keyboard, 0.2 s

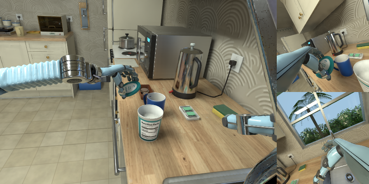R 179 110 156, -1 45 89, 100 1 1, 108, tips 16 23 126, 25 155 127, 7 155 127, -11 156 122, -28 156 103. L -30 299 626, 36 93 10, -42 26 -87, 91, tips 20 -51 131, 25 -158 127, 6 -159 126, -11 -156 122, -28 -156 103. Camera 438, 2 45 89, 100 -5 0

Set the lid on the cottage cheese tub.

L> d7 r18 s19 k1 e5 l6 x15
